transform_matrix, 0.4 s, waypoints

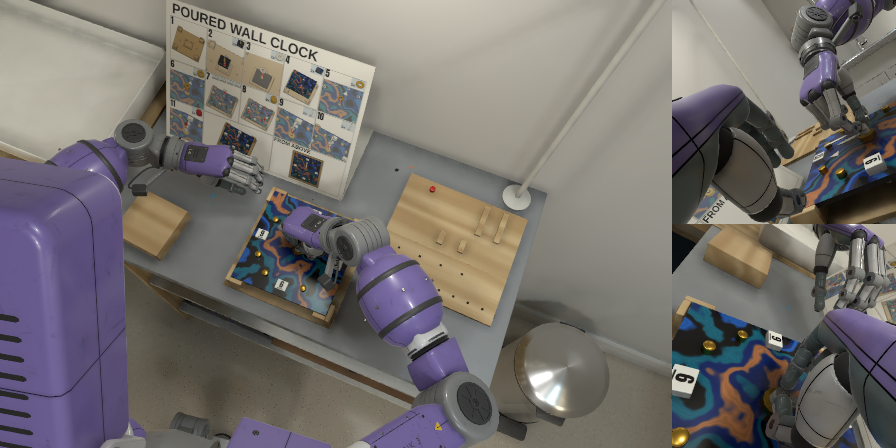R 482 -69 46, -2 13 -99, 39 91 11, 2, tips 18 34 107, 18 57 109, 7 45 63, -10 43 56. L 553 56 90, 7 -64 -77, -9 76 -64, 30, tips 15 -24 124, 21 -70 126, 4 -69 126, -12 -70 122. Base. Camera 152 -238 1033, 37 11 -92, 28 -96 0
right matrix: -0.919 0.394 -0.017 0.482 0.389 0.912 0.129 -0.069 0.066 0.112 -0.991 0.046; gripper: 0.002; thumb: 0.018 0.034 0.107; index: 0.018 0.057 0.109; middle: 0.007 0.045 0.063; ring: -0.010 0.043 0.056
left matrix: -0.993 -0.089 0.072 0.553 -0.115 0.761 -0.639 0.056 0.002 -0.643 -0.766 0.090; gripper: 0.030; thumb: 0.015 -0.024 0.124; index: 0.021 -0.070 0.126; middle: 0.004 -0.069 0.126; ring: -0.012 -0.070 0.122
base: 0.000 0.000 0.000

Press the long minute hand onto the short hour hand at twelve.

right matrix: -0.922 0.386 -0.015 0.482 0.382 0.916 0.121 -0.069 0.061 0.106 -0.993 0.034; gripper: 0.000; thumb: 0.021 0.057 0.092; index: 0.023 0.036 0.094
left matrix: -0.993 -0.090 0.072 0.554 -0.115 0.761 -0.639 0.056 0.003 -0.643 -0.766 0.090; thumb: 0.015 -0.023 0.124; index: 0.021 -0.069 0.125; middle: 0.004 -0.068 0.126; ring: -0.012 -0.069 0.122
